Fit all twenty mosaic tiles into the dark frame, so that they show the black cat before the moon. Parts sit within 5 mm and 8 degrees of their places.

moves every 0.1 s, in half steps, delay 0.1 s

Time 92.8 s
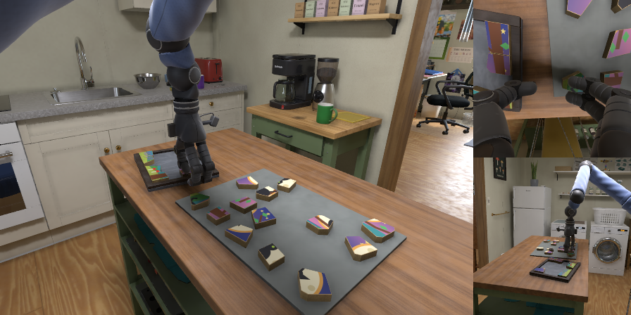C522 R472586417501600499554498416050t500463660i515536662m485535662e513440335

R507516465497494500500
R503514485
R499510496
R497504500
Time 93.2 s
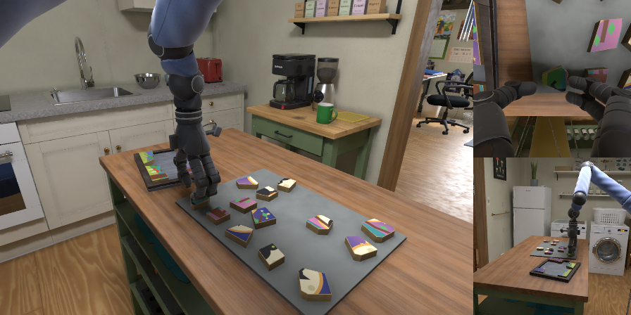C522 R474589409501600498558498419050t500463660i515536662m485535662e516441330

R497500500
hold
hold
R500500500
R503502497500502500500
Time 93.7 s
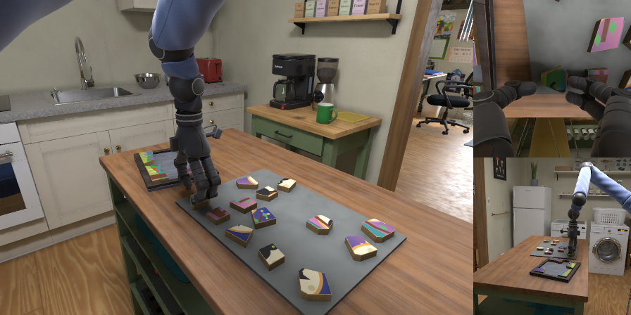C522 R474590408501600498558497419050t500463660i515536662m485535662e516441330

R503506497
R503510497
R500512500
R497510500
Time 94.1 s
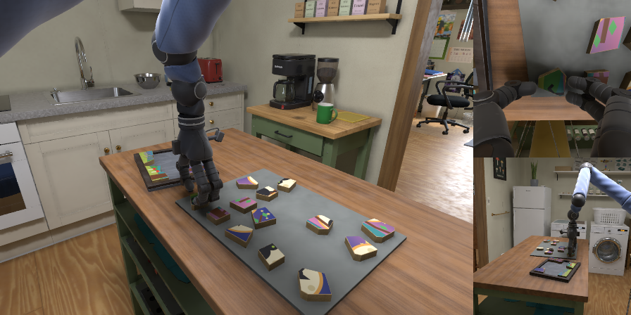C522 R476592408501600498557497418050t500463660i515536662m485535662e517443330

R497508500
R497504500
hold
Rt500505498i500496498m500496498
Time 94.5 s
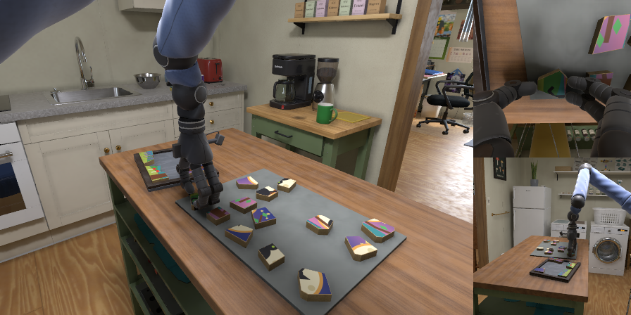C522 R475594408501600498558497418050t500463660i515536662m485535662e518444331

R497498500t500506498i500495498m500495498
Rt500505499
Rt500503500i500495500m500495500
Rt500504499i500499499m500499499
Rt500506498i500497499m500497499
Rt500508497i500496498m500496498
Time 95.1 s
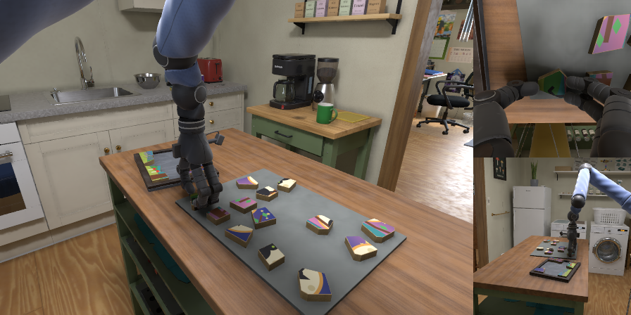C522 R475594408501600498558497418043t500467659i515532661m485532660e518444331

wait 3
R497496500
R497492500
R497488500
hold
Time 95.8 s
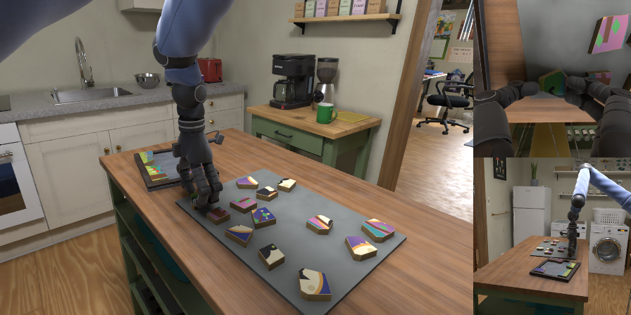C522 R475593408501600498557497418043t500467659i515533660m485533660e517444331

hold
hold
R491478508500494500500
R483462517502486499500t500506498i500496499m500496499e480476501
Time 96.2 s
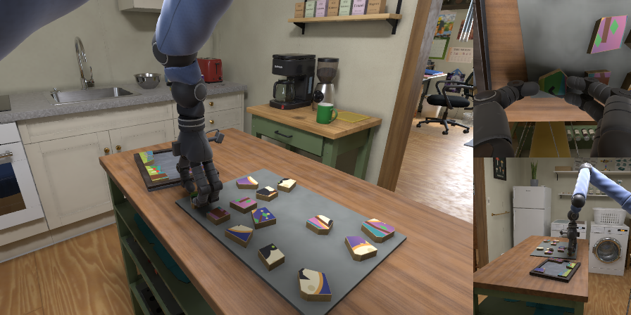C522 R475592408501600498558497419043t500467659i515533660m485533660e517443330

R469460532502476499500t500505498i500497499m500497499e470474520
R456468548500462500500e466478540
R447482564499448498500t500504498e458486562
R437492574500438500500e450490577
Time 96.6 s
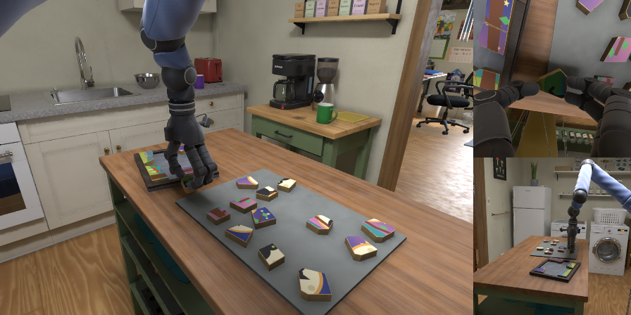C522 R468585416502600498575497434043t500467659i515533661m485533660e511438335

R430494581500436500500
R430496581500434500500
R430498578500434500500t500504499i500498499
R430498578501434502500e436498570
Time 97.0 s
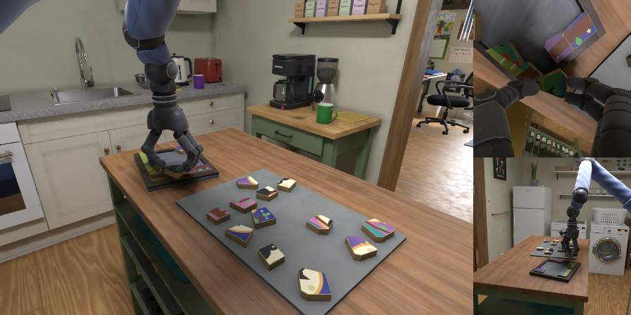C522 R454584434503600499597497478043t500467659i515533661m485533660e498435353

R431498580503434500500m500498499
R434500577503436500500
R441502566503444500500i500497499m500497499
R453504553501456502500
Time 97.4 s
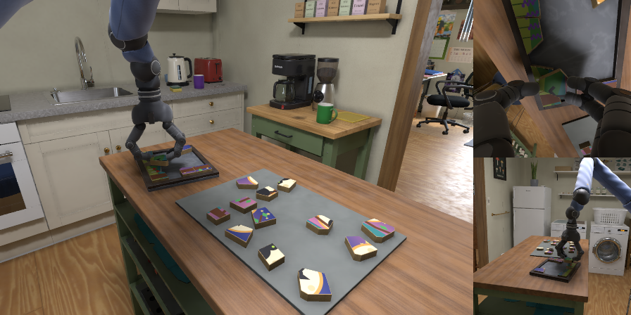C522 R438585452502600500595498531043t500468659i515533660m485533660e480435371

R467504536500470500500
R481506521502482499500
R489506509503490500500
R496506501
